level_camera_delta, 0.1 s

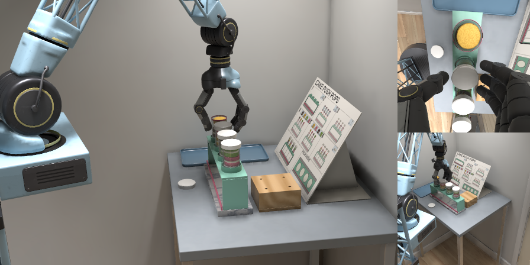R 46 557 1679, 0 100 -1, 99 0 10, 65, tips 0 -43 176, 30 40 178, 0 45 178, -30 40 178. Base. Camera 761, -1 33 94, 100 4 0

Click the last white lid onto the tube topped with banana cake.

R500492500500500500505t500496500i500504500m500502500r500504500 B500500500
